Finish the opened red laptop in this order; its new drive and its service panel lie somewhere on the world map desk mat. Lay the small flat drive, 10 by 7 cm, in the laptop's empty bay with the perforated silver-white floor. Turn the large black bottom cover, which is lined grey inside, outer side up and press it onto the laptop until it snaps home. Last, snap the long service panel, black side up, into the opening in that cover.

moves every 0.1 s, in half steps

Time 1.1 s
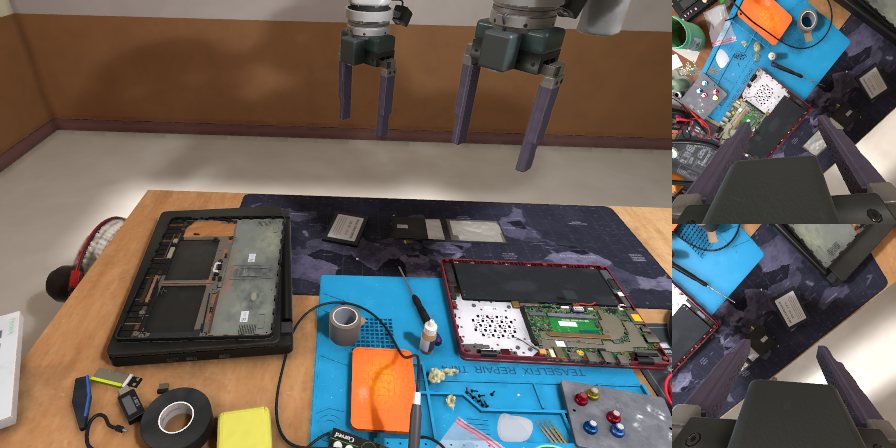C536 R513575425500600500436500577080e529515478 L548560371500600500435500576080e584506329

hold
R500506500500498500500 L497498493
R498514501502494499500 L491494482
R497534499502488499500 L478486461
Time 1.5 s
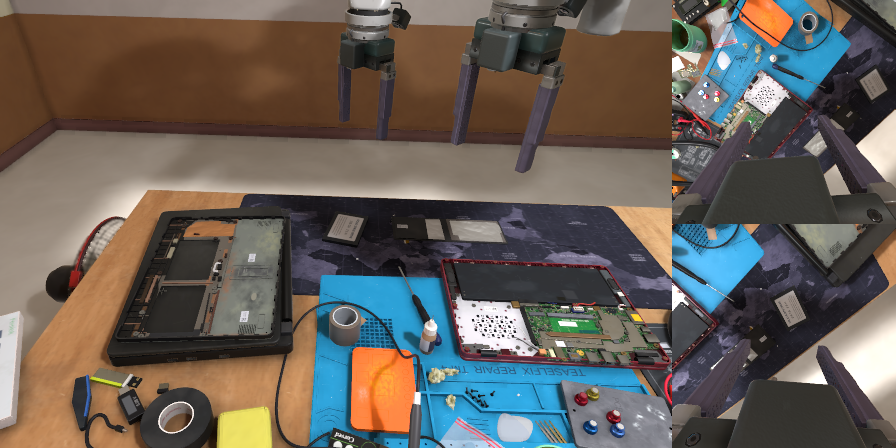C536 R512577425500600501434499575080e529516478 L547560369500600500435500576080e584505328

R495552498504482499500 L465478441
R493576499503474497500 L461476431
R488594498505466496500 L464478433
R489608500506460498500 L472482447
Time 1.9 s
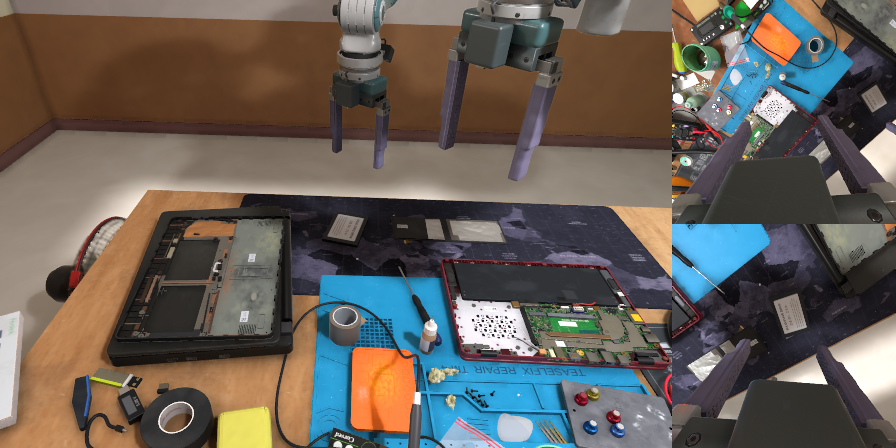C536 R511590425502600503423500563080e530521474 L541556358500600500435500576080e585501325

R488612498507458497500 L479486463
R489606500506460498500 L488494481
R489596500506464498500
R492578501504472499500
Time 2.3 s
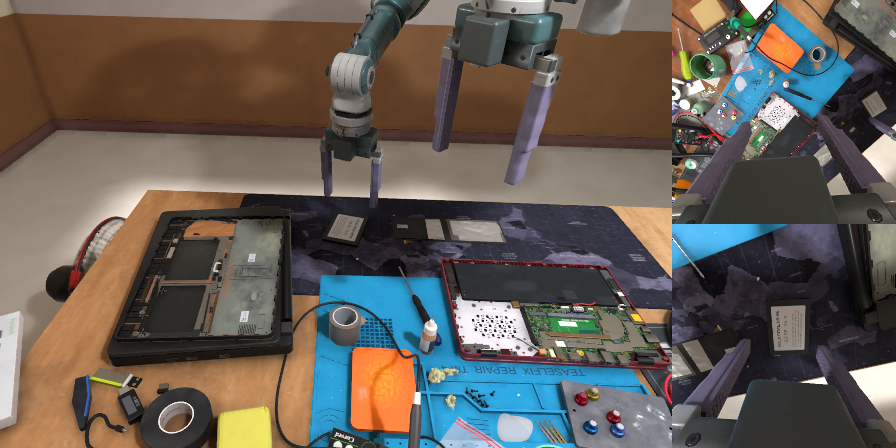C536 R509613425503600509407500538080e531528464 L538554352500600500435500576080e585499324

R493562499504478499500
R496546500504484499500
R498530501502490499500
R498516501500494500500
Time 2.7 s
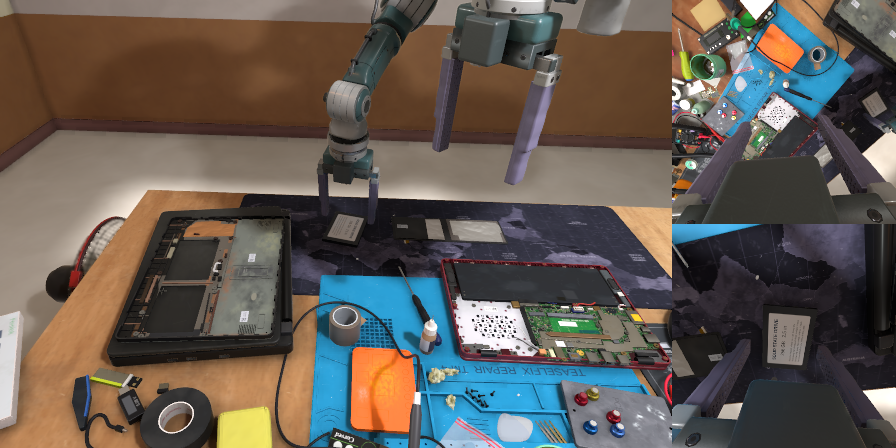C536 R508622425504599511404500528080e532531457 L538554353500600500435500576080e585499324

hold
hold
hold
hold
R500504506
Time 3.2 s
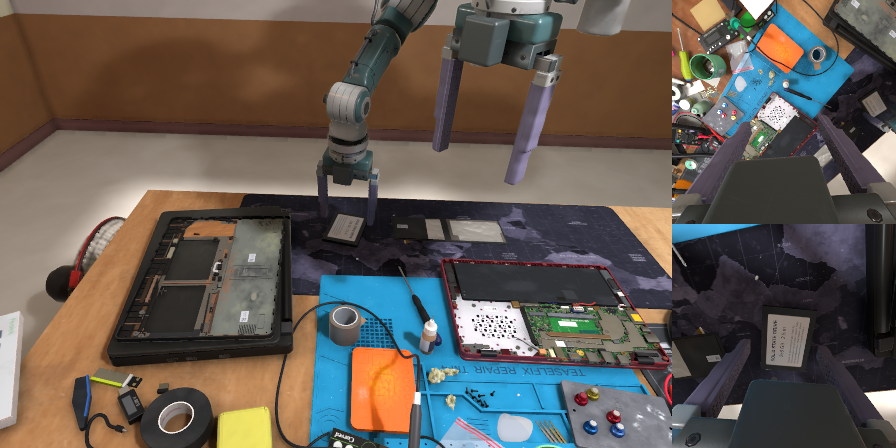C536 R508622425503599511404500528080e532531456 L538554353500600500435500576080e585499324

R498510512
R499516513
R499520509
R500524504
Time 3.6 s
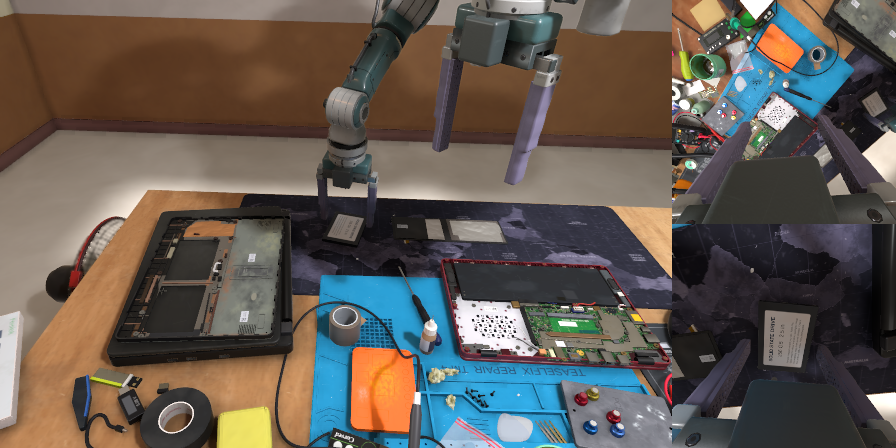C536 R508625427503599511404500528080e532532456 L538554353500600500435500576080e585499324

R498526501
R499520498
R502512499
R500506500
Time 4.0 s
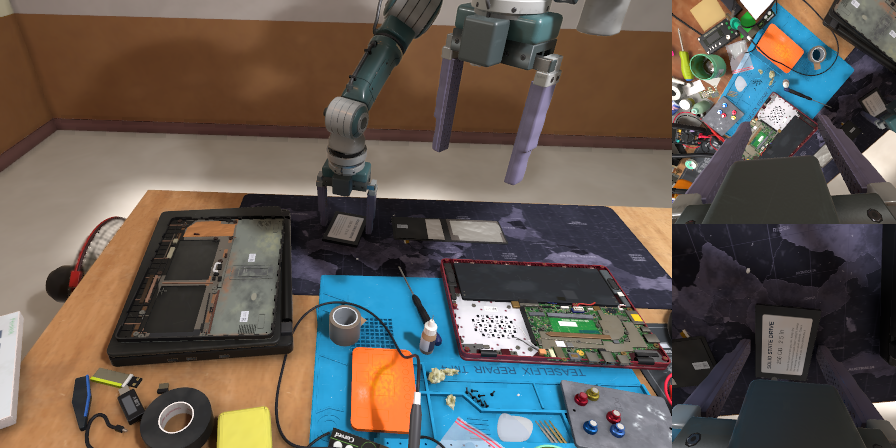C536 R508629427503599511404500528080e533533453 L538554353500600500435500576080e585499324

hold
hold
R500500500500500500460
R500500500500500500460
R500500500500500500460
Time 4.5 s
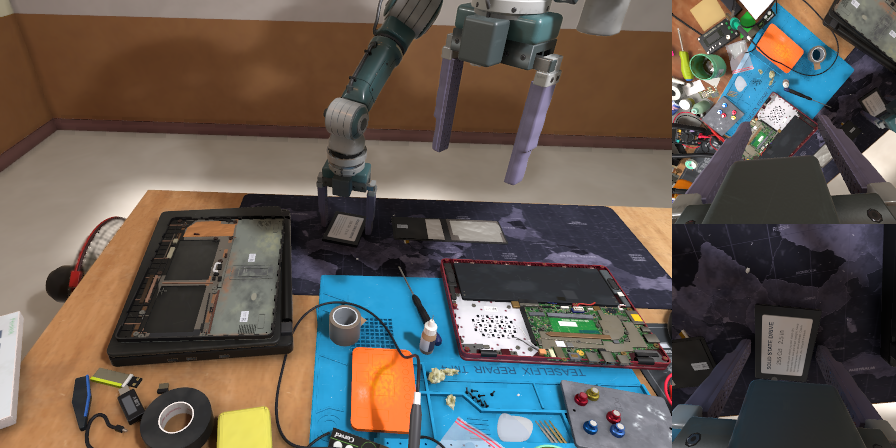C536 R508629427503599511404500528074e533533452 L538554353500600500435500576080e585499324

R500500500500500500460
R500500500500500500460
R500500500500500500490
R500500500500500500490
R500500500500500500490
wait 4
R500488500
R500474500500502500500
